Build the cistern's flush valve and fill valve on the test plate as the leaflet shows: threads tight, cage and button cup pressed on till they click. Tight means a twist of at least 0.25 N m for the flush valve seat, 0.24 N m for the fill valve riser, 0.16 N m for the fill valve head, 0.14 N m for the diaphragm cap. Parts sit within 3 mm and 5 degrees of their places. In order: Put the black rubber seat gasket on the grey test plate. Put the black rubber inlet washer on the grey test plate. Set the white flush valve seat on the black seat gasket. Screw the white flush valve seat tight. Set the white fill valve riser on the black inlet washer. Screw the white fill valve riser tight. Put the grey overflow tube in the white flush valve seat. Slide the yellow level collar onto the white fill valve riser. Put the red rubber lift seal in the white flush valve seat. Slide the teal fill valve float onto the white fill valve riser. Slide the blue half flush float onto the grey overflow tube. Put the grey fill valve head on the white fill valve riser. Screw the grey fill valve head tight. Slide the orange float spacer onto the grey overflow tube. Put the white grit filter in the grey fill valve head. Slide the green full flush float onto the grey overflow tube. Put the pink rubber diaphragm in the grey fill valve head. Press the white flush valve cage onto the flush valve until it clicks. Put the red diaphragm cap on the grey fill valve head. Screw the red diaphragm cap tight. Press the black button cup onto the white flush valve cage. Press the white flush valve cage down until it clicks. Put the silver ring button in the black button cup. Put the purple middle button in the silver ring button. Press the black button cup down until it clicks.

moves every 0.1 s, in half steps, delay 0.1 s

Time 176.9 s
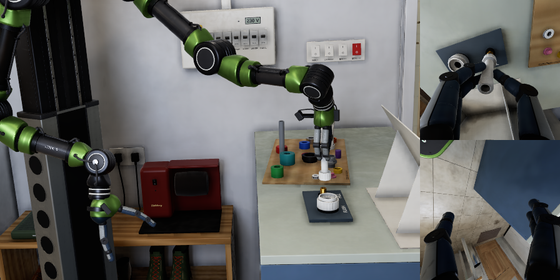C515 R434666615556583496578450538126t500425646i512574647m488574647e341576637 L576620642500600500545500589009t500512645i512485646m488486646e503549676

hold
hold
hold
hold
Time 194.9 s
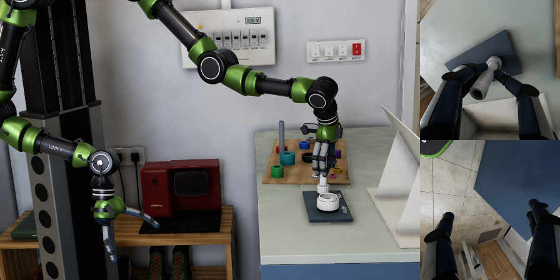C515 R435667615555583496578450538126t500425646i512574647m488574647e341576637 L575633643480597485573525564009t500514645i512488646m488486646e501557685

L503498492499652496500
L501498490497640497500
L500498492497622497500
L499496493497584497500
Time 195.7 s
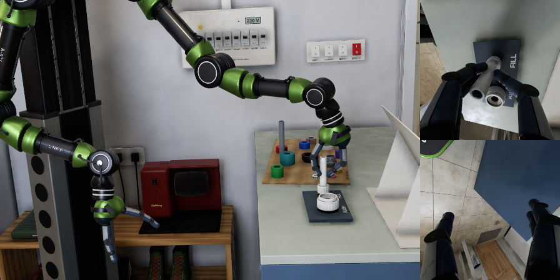C515 R435667615555583496578450538126t500425646i512574647m488574647e341576637 L575633643477597507594524476009t500514645i512488646m488486646e499560687

L499496499
hold
Lt500490496i500507497m500508497
Lt500497499i500502499m500503499
L497498500500496500500t500501500i500499500m500499500
L497498500500486500500t500502500i500498500m500498500
L497498500500472500500t500503500i500497500m500497500
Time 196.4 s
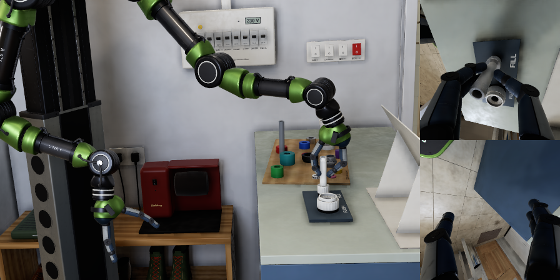C515 R435667615555583496578450538126t500425646i512574647m488574647e341576637 L576633642477597506594524478013t500515645i512486646m488484647e499560687

L497498503500444500500t500504500i500496500m500496500
L497498506500414500500m500497500
L497498506499386499500m500499500
L497498508500368497500i500498500
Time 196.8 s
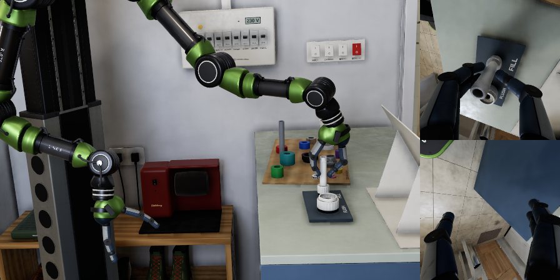C515 R435667615555583496578450538126t500425646i512574647m488574647e341576637 L575633643475597496596525515020t500519645i512482646m488481647e499559687

L497498508501356499500t500501500
L497498508501352499500t500501500m500499500
L496498507501350499500t500501500i500499500
L494498506501350499500
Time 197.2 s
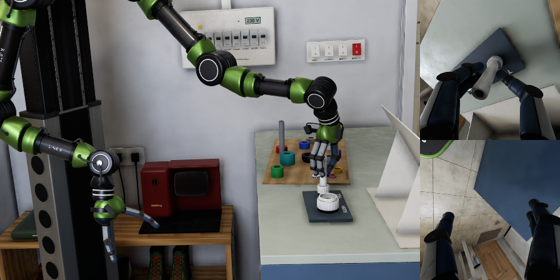C515 R435667615555583496578450538126t500425646i512574647m488574647e341576637 L575633643485597480557525578022t500520645i512481646m488480647e500557685

L493498504501348499500t500501500
L493498504503348500500
L493498504501350501500
L494496503501350501500
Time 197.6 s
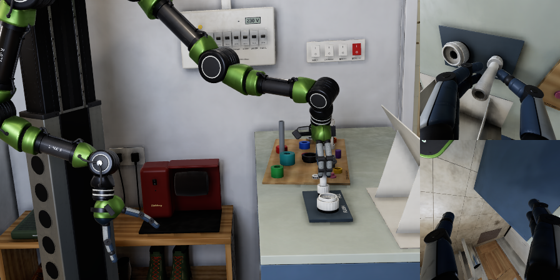C515 R435667615555583496578450538126t500425646i512574647m488574647e341576637 L574633643508597476473525593023t500521645i512480646m488480647e503555684

L493498501501350501500
L492498500501350501500
L493498499501350501500
L493498499500350500500
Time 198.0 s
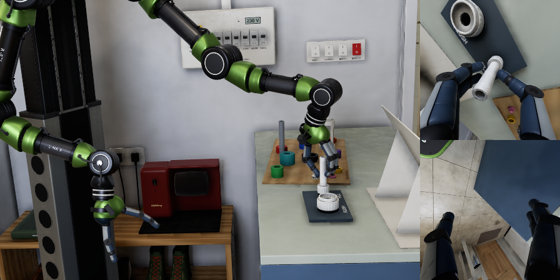C515 R435667615555583496578450538126t500425646i512574647m488574647e341576637 L574633643522597487419525552023t500521645i512480646m488480647e505553684

L494498497499348501500
L494498497499348501500
L497498497499348501500
L499498496499350501500
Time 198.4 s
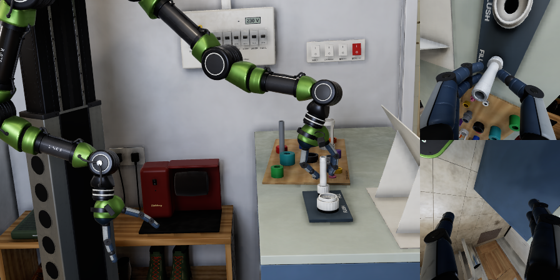C515 R435667615555583496578450538126t500425646i512574647m488574647e341576637 L574633642525597507406526476023t500521645i512480646m488480647e504554685

L500498497499350501500
L500498497497352500500
L500498497497362500500
L500498497497380500500
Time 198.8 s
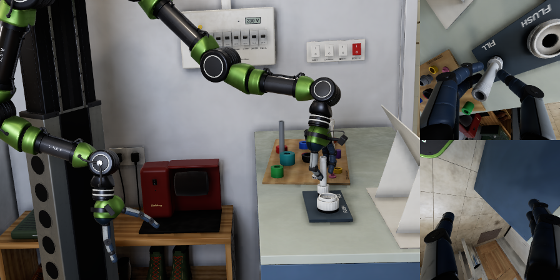C515 R435667615555583496578450538126t500425646i512574647m488574647e341576637 L575633642513597522452526416023t500521645i512480646m488480647e503556687

L499498499497418500500
hold
L497498500
hold
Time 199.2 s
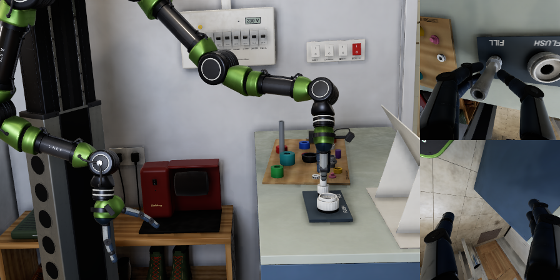C515 R435667615555583496578450538126t500425646i512574647m488574647e341576637 L574633642504597524484524404023t500521645i512480646m488480647e501558688

hold
hold
Lt500496500i500504500m500504500
Li500505500m500505500
Lt500496500m500505500
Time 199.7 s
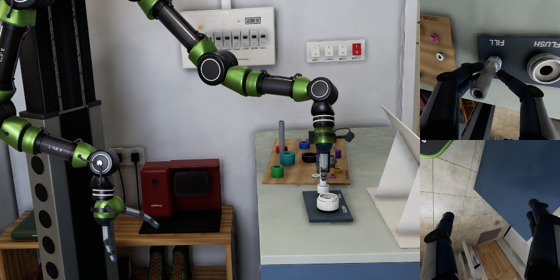C515 R435667615555583496578450538126t500425646i512574647m488574647e341576637 L574633642504597524484524404018t500518645i512483647m488482647e501558688

Lt500496500i500505500m500505500
L497498500499502499500t500496500i500505500m500505500
L497498500499504499500t500501500i500505500m500502500
L497498500500510500500t500498499i500502499m500503499
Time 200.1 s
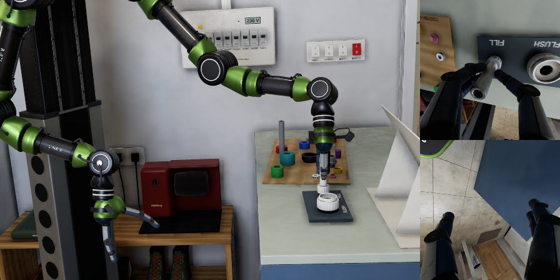C515 R435667615555583496578450538126t500425646i512574647m488574647e341576637 L574633642505597524483524404013t500516646i512486647m488485647e501558688

L496498501500520500500t500492497i500505497m500507497
L496498501500546500500t500486495i500509496m500510496
L494498503500576500500t500487495i500510496m500510496
L493498504500606500500t500487495i500510496m500511496
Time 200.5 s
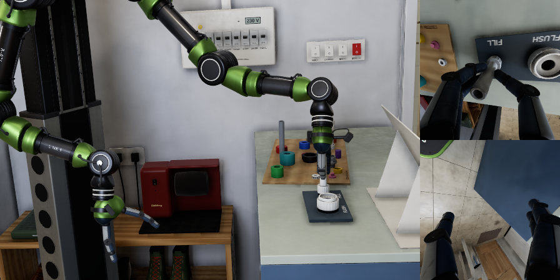C515 R435667615555583496578450538126t500425646i512574647m488574647e341576637 L574633642509597523464524410010t500514645i512487646m488487646e501558688

L494498506500628500500i500510496
L493498507500642500500
L496498507501650501500
L496498507501652501500
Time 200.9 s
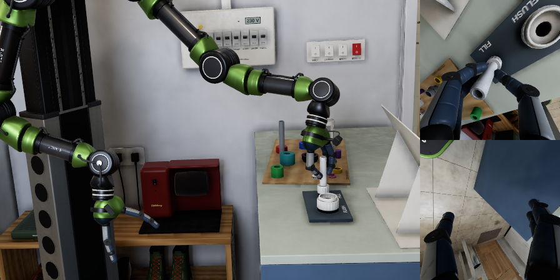C515 R435667614555583496578450538126t500425646i512574647m488574647e341576637 L574633642523597511414525456010t500514645i512488646m488487646e503556686

L497496508501652501500
L500498508501652501500
L500498508503654500500
L503498508503654500500
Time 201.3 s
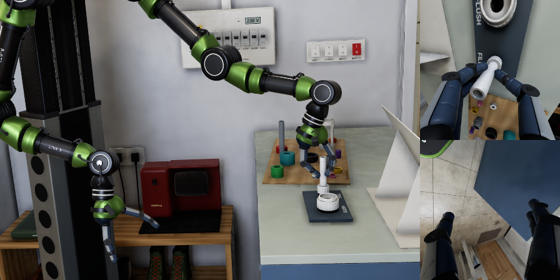C515 R435667615555583496578450538126t500425646i512574647m488574647e341576637 L574633643524597491409525533010t500515645i512488646m488487646e504554685

L504498507503654500500
L506498506503654500500
L507498504501654499500
L506498503503654497500
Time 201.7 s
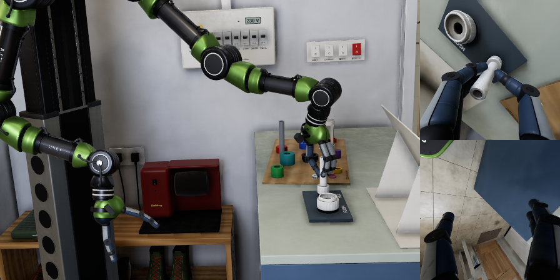C515 R435667615555583496578450538126t500425646i512574647m488574647e341576637 L574633643509597476463525590009t500515645i512488646m488487646e504554684

L507498501503654497500
L507498499503654497500
L506498497503654497500
L506498497500654497500
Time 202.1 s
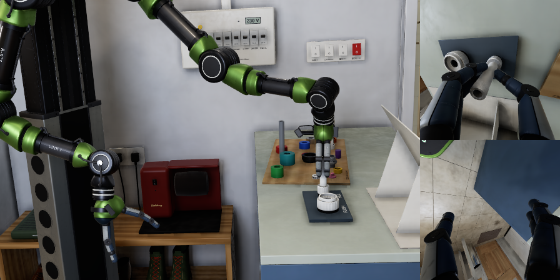C515 R435667615555583496578450538126t500425646i512574647m488574647e341576637 L575633643489597478541525588009t500514645i512488646m488487646e502556685

L504498496500654497500
L503498494499654496500
L501498493499652496500
L501498493499640496500
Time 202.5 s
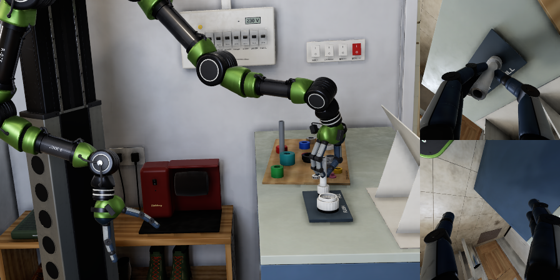C515 R435667615555583496578450538126t500425646i512574647m488574647e341576637 L575633643475597496595525520010t500515645i512488646m488487646e500559686

L499498493499620496500
L499498496499584496500
hold
hold
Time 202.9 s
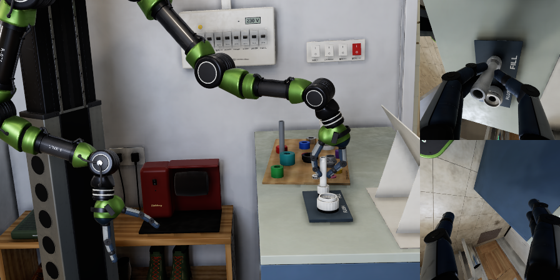C515 R435667615555583496578450538126t500425646i512574647m488574647e341576637 L575633642477597506595524478009t500514645i512488646m488487646e498560687

hold
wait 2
Lt500490496i500507497m500507497
L499496499499496501500t500497499i500502499m500503499
L497496500500488500500t500501500i500499500m500499500
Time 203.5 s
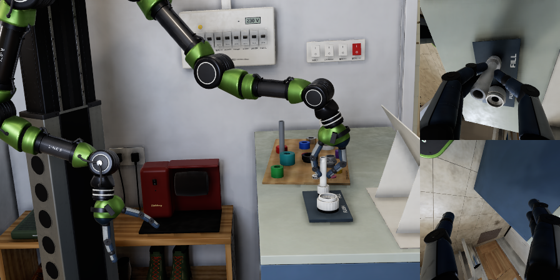C515 R435667615555583496578450538126t500425646i512574647m488574647e341576637 L575633642477597506594523476010t500514645i512487646m488487647e498560688

L499498501500472500500t500502500i500498500m500498500
L497498503500444500500t500503500i500497500m500497500
L497498506500414500500t500504500i500496500m500496500
L497498506500386500500t500504500
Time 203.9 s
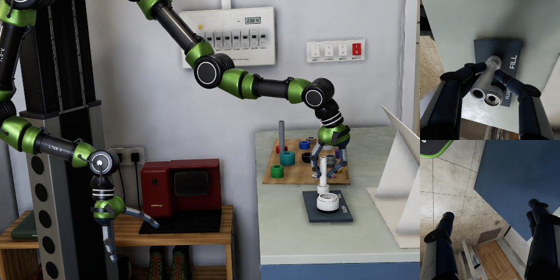C515 R435667615555583496578450538126t500425646i512574647m488574647e341576637 L575633642476597500597524499017t500518645i512484646m488484647e498560687

L497498508500368500500
L499498507500356500500t500501500i500498500m500498500
L499498507500352500500
L496498507501350499500
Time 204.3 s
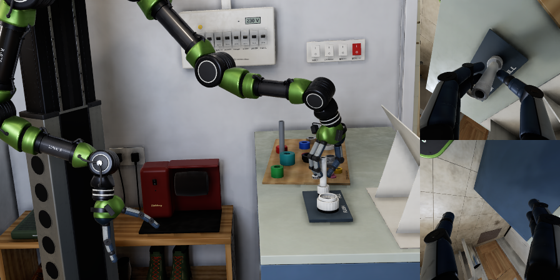C515 R435667615555583496578450538126t500425646i512574647m488574647e341576637 L575633643482597483572525565022t500520645i512482646m488481647e500558686

L494498506501348499500i500499500
L493498504503348500500
L493498504501348501500
L493498504501350501500
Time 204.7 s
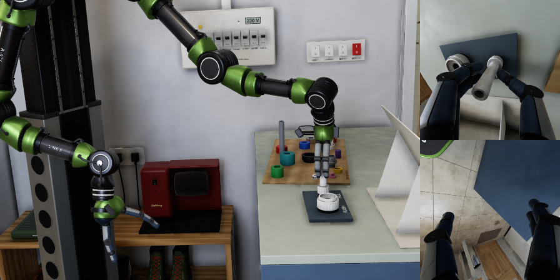C515 R435667615555583496578450538126t500425646i512574647m488574647e341576637 L574633643500597475502525597022t500520645i512481646m488480647e502555684

L494496503501350501500
L493496501501350501500
L492498500501350501500
L493498499500350503500
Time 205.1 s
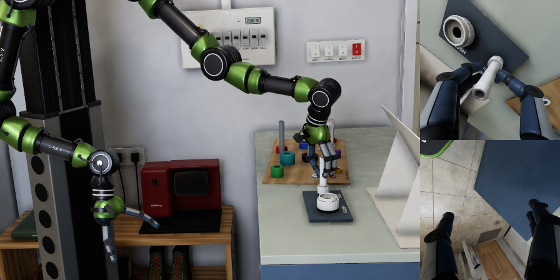C515 R435667615555583496578450538126t500425646i512574647m488574647e341576637 L574633643517597481438525574022t500520645i512481646m488480647e504553684

L493498499499350501500
L494498497499350501500
L494498497499350501500
L497498497499348501500
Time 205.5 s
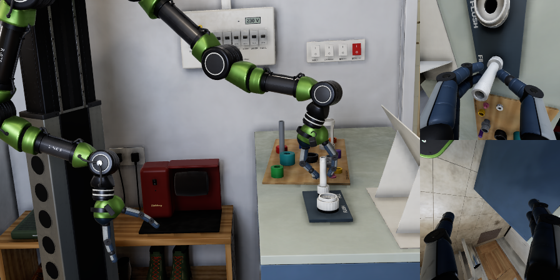C515 R435667615555583496578450538126t500425646i512574647m488574647e341576637 L574633642526597499404526506022t500520645i512481646m488480647e504554685

L497498497499348501500
L499498499497348503500
L500498497497352503500
L500498497497362500500
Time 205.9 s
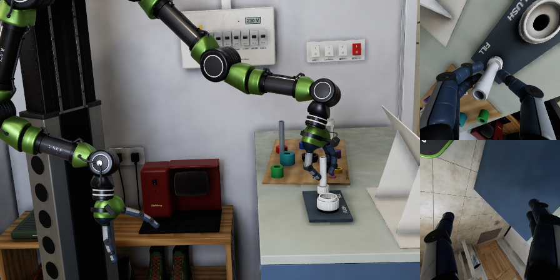C515 R435667615555583496578450538126t500425646i512574647m488574647e341576637 L574633642519597517430525434022t500520645i512481646m488480647e503556687

L500498497497382500500
L497498497497418500500
L499498499
hold
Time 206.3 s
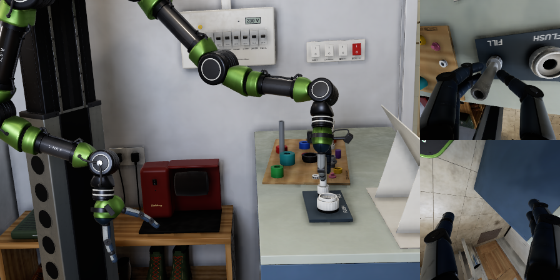C515 R435667615555583496578450538126t500425646i512574647m488574647e341576637 L574633642505597524480524405022t500520645i512481646m488480647e501558688

hold
hold
hold
Lt500497500i500504500m500505500
L497496500t500496500i500505500
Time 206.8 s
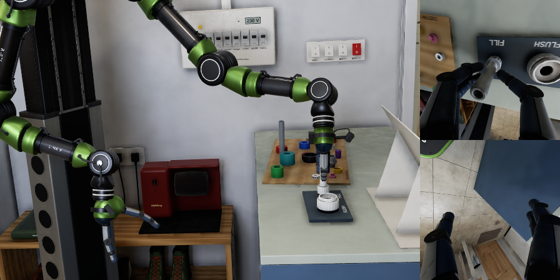C515 R435667615555583496578450538126t500425646i512574647m488574647e341576637 L574633642504597524484524404022t500520645i512481646m488480647e501558688

Lm500506500
L497498500501502501500t500496500i500505500m500506500
Lt500496500i500505500m500506499
L497498500500504500500t500498500i500501500m500501499
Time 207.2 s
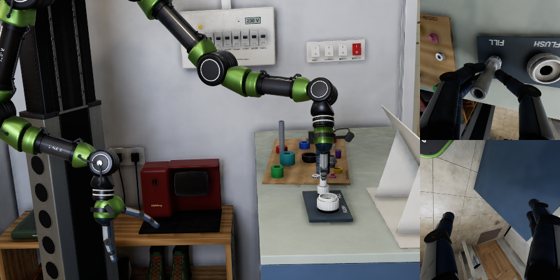C515 R435667615555583496578450538126t500425646i512574647m488574647e341576637 L574633642504597524484524404013t500516645i512485647m488486647e501558688

L497498500500510500500t500496498i500504498m500505498
L497498500500520500500t500491496i500507496m500509496
L496498501500546500500t500487494i500511495m500512495
L494498503500574500500t500488495
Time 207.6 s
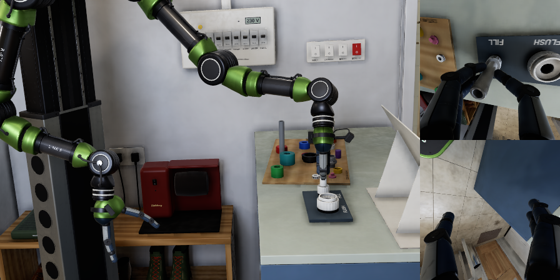C515 R435667615555583496578450538126t500425646i512574647m488574647e341576637 L574633642506597524474525407010t500514644i512487646m488487646e501558687

L493498504500606500500m500511496
L493496504500630500500
L494496506500644500500
L496496507499650501500
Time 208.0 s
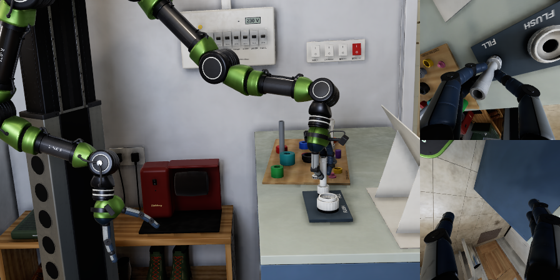C515 R435667614555583496578450538126t500425646i512574647m488574647e341576637 L574633642518597517431525433010t500514644i512487646m488487646e503556686

L496496507500652503500
L497498508500652503500
L499498507501652501500
L500498508501652501500
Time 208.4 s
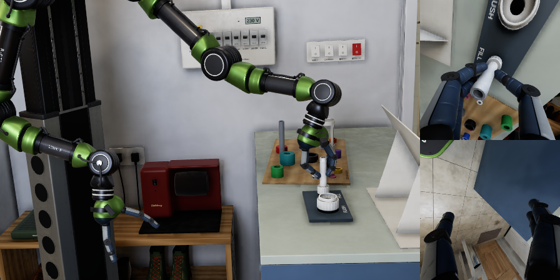C515 R435667615555583496578450538126t500425646i512574647m488574647e341576637 L574633643525597498403525505009t500515644i512487646m488488646e505553685

L501496507503652500500
L503496506503654500500
L504498504503654500500
L504498504501654499500
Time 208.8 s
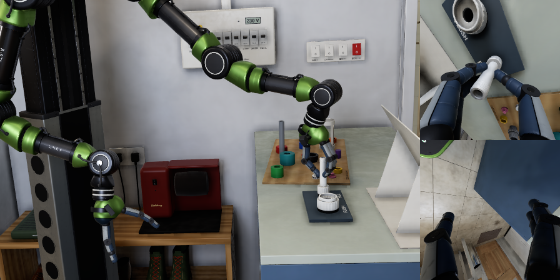C515 R435667615555583496578450538126t500425646i512574647m488574647e341576637 L574633643513597479445525580009t500515644i512488646m488488646e504553684

L506498503501654499500
L504498501501654499500
L506498500501654499500
L504498499500654497500
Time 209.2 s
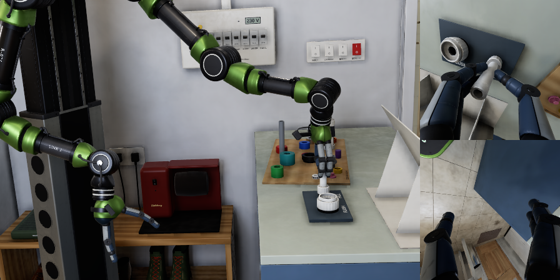C515 R435667615555583496578450538126t500425646i512574647m488574647e341576637 L574633643496597475512525596009t500515644i512488646m488488646e503555684

L504498496500654497500
L503498494500654497500
L503498494500654497500
L501498493499652496500
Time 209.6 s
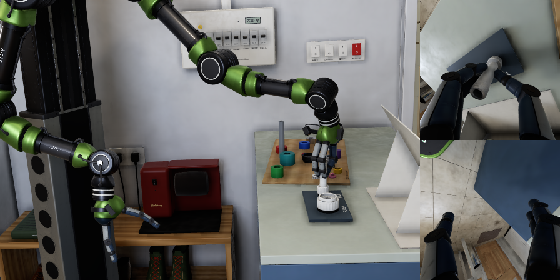C515 R435667615555583496578450538126t500425646i512574647m488574647e341576637 L575633643478597486579526556010t500515644i512488646m488488646e500558686

L500498494499640496500
L500498494499622496500
L499498496497584497500
hold
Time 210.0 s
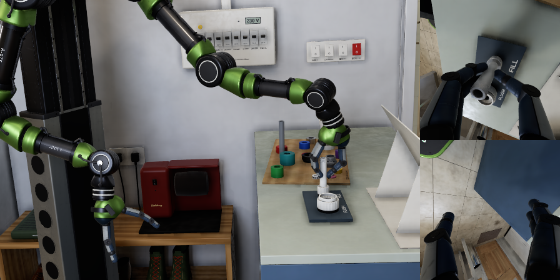C515 R435667615555583496578450538126t500425646i512574647m488574647e341576637 L575634642476597505595525484009t500515644i512488646m488488646e499560687

hold
hold
hold
hold
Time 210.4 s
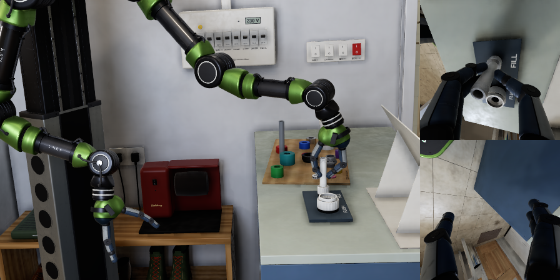C515 R435667615555583496578450538126t500425646i512574647m488574647e341576637 L575634642476597506594524476009t500515644i512488646m488488646e499560687

Lt500491496i500506498m500507497
L497496500500498500500t500497499i500502499m500502499
L499496501500488500500t500501500i500499500m500499500
L499498501500472500500t500502500i500498500m500498500
L497498503500442500500t500503500i500497500m500497500
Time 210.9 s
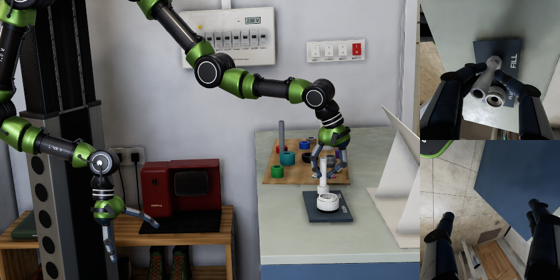C515 R435667615555583496578450538126t500425646i512574647m488574647e341576637 L575633642476597505595524481013t500516645i512486646m488486647e499560687

L497498506500412500500t500503500i500497500m500497500
L497498506500384500500t500503500
L497498508501364499500
L497498508501352499500
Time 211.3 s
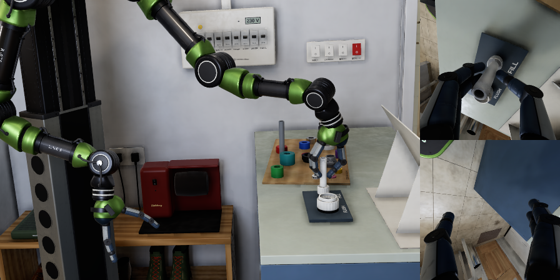C515 R435667615555583496578450538126t500425646i512574647m488574647e341576637 L575633643477597489587525542019t500520645i512483646m488483647e499559686

L497498508501348499500
L496498507501346499500i500499500m500498500
L494498506503346500500t500499500
L493498504503346500500t500500501i500498500m500498500
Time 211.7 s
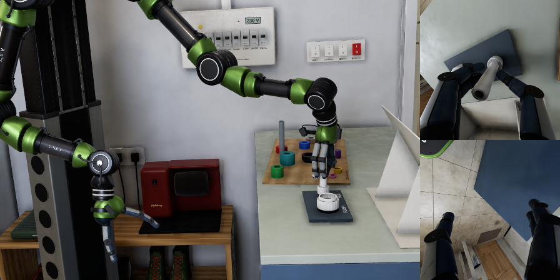C515 R435667615555583496578450538126t500425646i512574647m488574647e341576637 L574633643493597476528525593020t500520645i512482646m488482647e501557685

L493498504503346500500
L493498504503346500500m500499500
L493496501501346501500
L493498501501346501500
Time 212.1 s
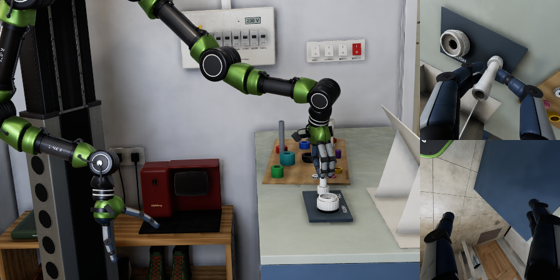C515 R435667615555583496578450538126t500425646i512574647m488574647e341576637 L574634643511597478459525588022t500520646i512481646m488481647e504554684

L493498499501346501500
L493498499500346503500
L493498499500346503500
L494498497499346501500
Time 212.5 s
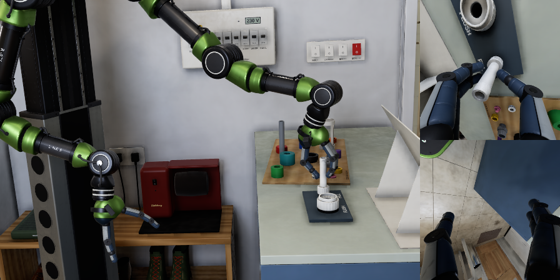C515 R435667615555583496578450538126t500425646i512574647m488574647e341576637 L574634642524597493407525528022t500520646i512481646m488481647e505553684

L496498496499346501500
L497498497499344501500t500501500
L499498496499344501500
L500498497499344501500
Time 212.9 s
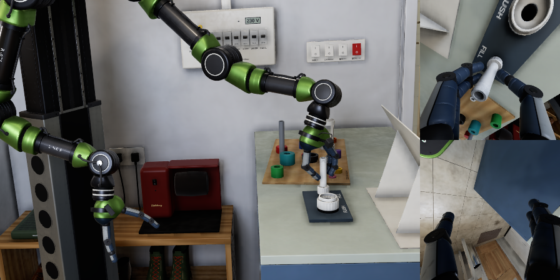C515 R435667615555583496578450538126t500425646i512574647m488574647e341576637 L574634642522597513417525450022t500521646i512481646m488481647e504555686

L500498497499346501500
L501498499497346500500
L501498499497346500500
L501498499499346499500
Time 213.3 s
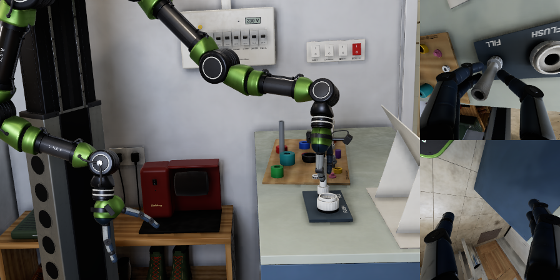C515 R435667615555583496578450538126t500425646i512574647m488574647e341576637 L575634642505597525482525405023t500521646i512481646m488481647e502557687

L503498500499348499500
L504498499499360499500
L503498500497378497500
L501498499497416497500
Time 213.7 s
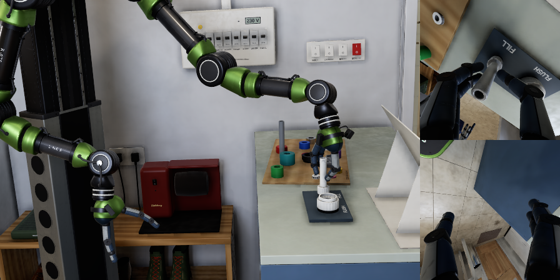C515 R435667615555583496578450538126t500425646i512574647m488574647e341576637 L575634642486597521553525419023t500521646i512481646m488481647e500559688

hold
hold
hold
hold
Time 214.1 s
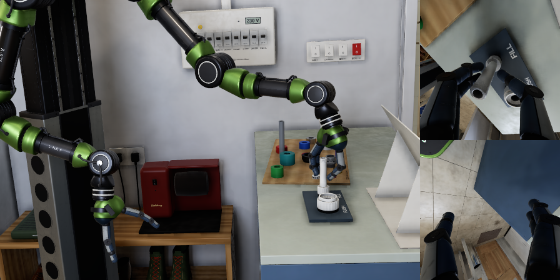C515 R435667615555583496578450538126t500425646i512574647m488574647e341576637 L575633642483597517569524431023t500521646i512481646m488481647e499560688

hold
Lt500496500i500503501m500505500
Lt500495500i500504501m500506500
Lt500495500i500504500
Lt500495500i500506500m500506500
L497498500500502500500t500495500i500506500m500506500
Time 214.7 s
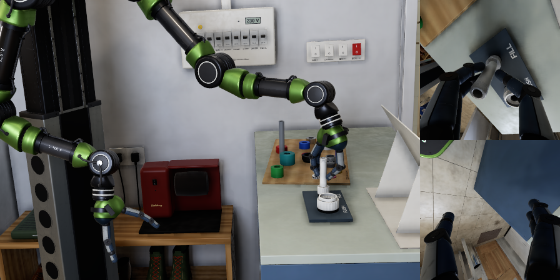C515 R435667615555583496578450538126t500425646i512574647m488574647e341576637 L575634642483597517569524431014t500516646i512485647m488486647e499560688

L497498500500504500500t500499499i500501499m500502499
L497498500500510500500t500494497i500505497m500505497
L497498500500520500500t500489495i500509496m500509496
L497498500500546500500t500486494i500511496m500511496
